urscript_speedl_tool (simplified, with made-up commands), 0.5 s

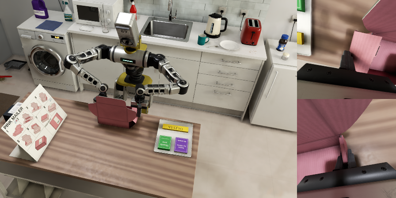R -307 1343 1348, -12 85 -52, -98 -1 21, 9. L -27 1296 1322, -1 99 -15, -98 2 21, 0. Base. Camera 1373, 2 65 76, 100 -3 0

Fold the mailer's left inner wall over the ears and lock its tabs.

right: speedl(in_tool([0.000, 0.000, 0.000, 0.00, 0.00, 0.00]), a=5)
right: rq_move(239)
left: speedl(in_tool([0.001, -0.016, 0.010, -0.31, 0.05, -0.07]), a=5)
left: rq_move(167)
set_base([0.000, 0.000, 0.000])
